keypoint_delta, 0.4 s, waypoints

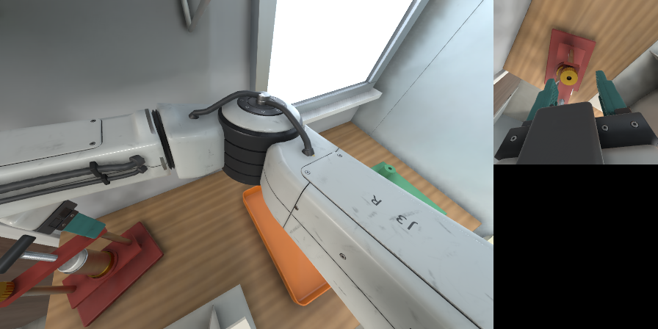R -323 326 92, 0 100 0, 96 0 -27, 60. Base. Head -6 54. Camera 585, 0 81 58, 100 0 0

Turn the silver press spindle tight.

R580505475501500499501499499 B500500500 E498504
